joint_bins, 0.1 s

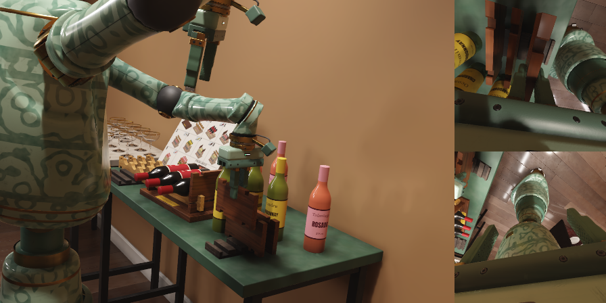R joints 138 71 -98 130 -94 127 -132, 277 -269 451, -9 12 -99, -48 -88 -7, 110. L joints 69 -4 -75 70 99 -118 33, 462 -68 158, 0 0 -100, -97 -25 0, 14. Torso joints 379. Base. Camera 32 -1117 495, 34 92 -20, 94 -33 9

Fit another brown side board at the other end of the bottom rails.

128 128 128 128 128 128 128 255 128 128 128 128 128 128 128 0 128 128 128 128
